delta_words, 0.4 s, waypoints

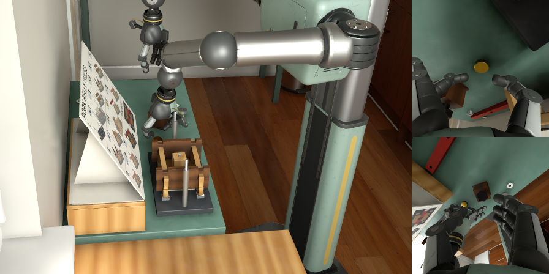R -125 856 1725, 0 100 0, 52 1 86, 49, tips 0 -34 145, 23 33 147, 0 32 147, -23 32 147. L -95 1044 1602, -15 98 14, -71 -1 -70, 40, tips 0 30 129, 23 -101 130, 0 -28 130, -23 -101 130. Base. Camera 1078, 3 55 84, 100 -6 0

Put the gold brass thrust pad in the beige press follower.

R right 1 near 3 close 1t500500500i500501500m500500500r500500500 L right 2 near 3 open 1t500500499i500499499m500501501r500499499 B500500500
